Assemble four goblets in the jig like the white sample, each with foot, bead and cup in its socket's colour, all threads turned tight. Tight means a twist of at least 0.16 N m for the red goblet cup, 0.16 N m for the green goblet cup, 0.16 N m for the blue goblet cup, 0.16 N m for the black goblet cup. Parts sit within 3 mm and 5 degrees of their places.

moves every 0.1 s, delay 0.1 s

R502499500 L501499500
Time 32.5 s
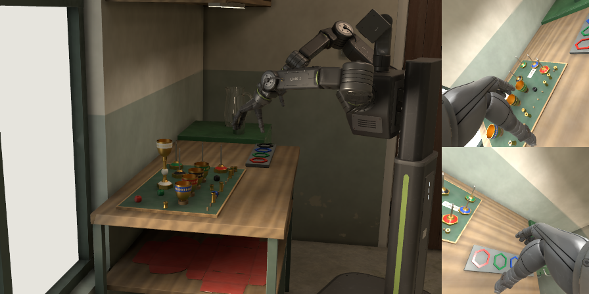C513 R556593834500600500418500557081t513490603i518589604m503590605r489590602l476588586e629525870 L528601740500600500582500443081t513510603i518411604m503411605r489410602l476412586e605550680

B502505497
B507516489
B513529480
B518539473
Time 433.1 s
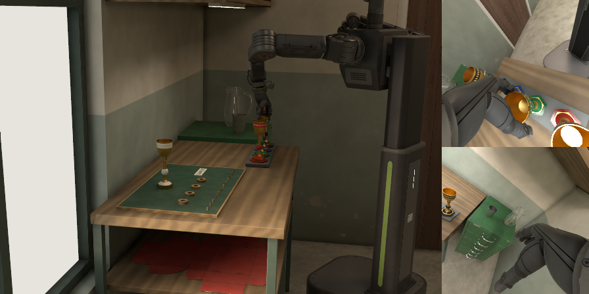C513 R638554967500600500410500544081t513490603i518589604m503590605r489590602l476588586e730531946 L548615861482594470453465419065t513499605i520422605m505423606r492466554l482467549e543532791

L499500500501429500500t500499500i500501500l500500501
L498500500501430500500t500495500i500505500m500504500e502502495
L498500500501430500500
L499499500501445500500t500495500i500505500m500505500
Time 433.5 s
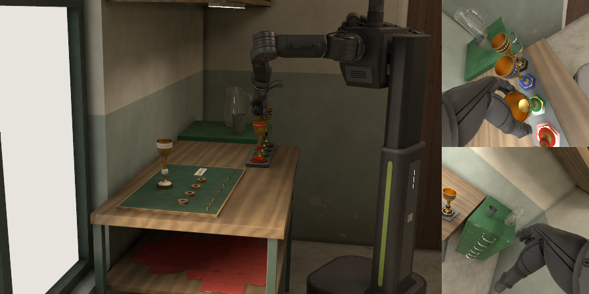C513 R638554967500600500410500544081t513490603i518589604m503590605r489590602l476588586e731530946 L548615861509594466523465409059t513497605i520425605m505425606r492466555l482467550e543533787

L500499500501465500500t500496500i500504500m500505500
L500499499t500494500i500502500m500503499
Lt501484499i499506500m500507498r500500498l500499498
Lt502475496i499511499m500512497l501500498
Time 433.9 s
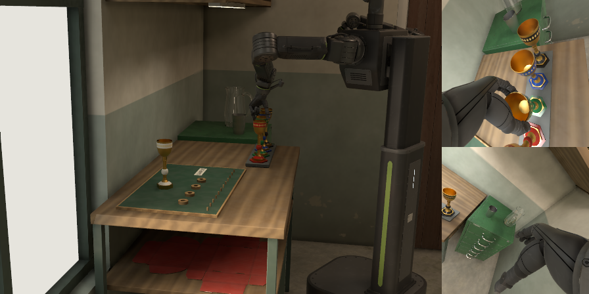C513 R638554967500600500410500543081t513490603i518589604m503590605r489590602l476588586e730531946 L548615861521594473556466425053t512493605i520428605m505427605r492466555l482467550e543534787

Lt502479497r500500497l501499498
L501500499500507500500t502482497m500512498l501499498
L502500499500528500500t502487499i499509500m500509499r500500498l500500498
L503500499500550500500t501491500i499507500m500507500r500500498l500500498e500495502
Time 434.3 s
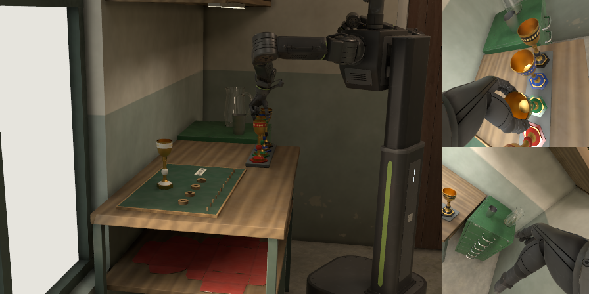C513 R638554967500600500410500543081t513490603i518589604m503590605r489590602l476588586e730531946 L548615861520594472554466423050t513490604i520429605m505428605r492466552l483466547e543534787

L503499499500566500500t500494500i499505500m500506500r500500498l500500498
L503499499500573500500t499489499i499507499m501507499r500500498
L502500498500576500500t500480497i499511499m501511498r500499498l500499499
L502500498500577500500t501471494i499515498m500515497l500499499e497501515
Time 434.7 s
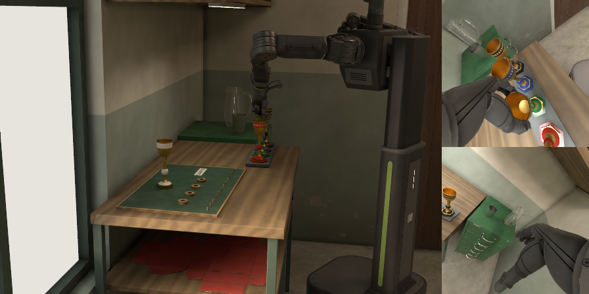C513 R638554967500600500410500544081t513490603i518589604m503590605r489590602l476588586e730531946 L548615861498594465494465406051t513492605i520429605m505428605r492466550l482466544e543532787

L502500498500577500500t501473494
L501499497500574500500t500475496i499514499m500514498r499499499l500499499
L501500497500566500500t500479496i499512499m501513498
Re499500501 L501499497500556500500t500481497i499510499m501511498r500499499e498503516
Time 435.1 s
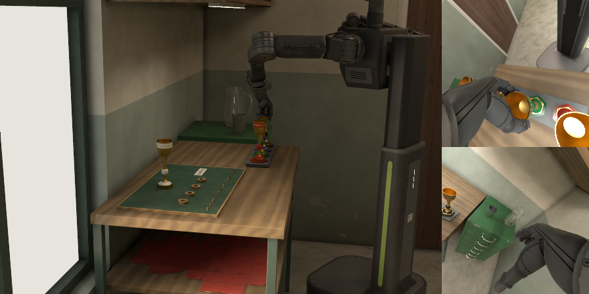C513 R638554967500600500410500544081t513490603i518589604m503590605r489590602l476588586e731530946 L548615861473594478427466441049t513490605i520429605m504428605r492465548l482465543e543533791

L501500498500545500500t500484498i499509500m501509499r500499499
L500499498500534500500t498486499
L500499498500522500500
Lt495485498
